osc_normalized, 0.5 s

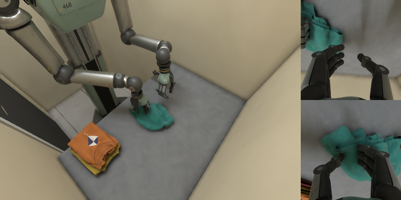R 446 -11 35, 7 1 -100, 56 82 5, 32, tips 0 -25 145, 23 24 146, 0 24 146, -23 24 146. L 511 156 101, 30 -11 -95, 13 99 -7, 33, tips 0 26 144, 23 -25 147, 0 -25 147, -23 -26 146. Base. Camera 795 -297 785, -39 41 -82, 74 67 -2

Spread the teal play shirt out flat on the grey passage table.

[0.001, 0.001, -0.014, 0.000, 0.000, 0.000, 0.63, 0.000, 0.031, 0.001, 0.000, -0.021, 0.002, 0.000, -0.032, -0.001, 0.000, -0.032, 0.000, 0.000, 0.000, 0.000, 0.000, 0.000, 0.000, 0.47, 0.000, 0.000, 0.000, 0.000, 0.000, 0.000, 0.000, 0.000, 0.000, 0.000, 0.000, 0.000, 0.000, 0.000, 0.000]
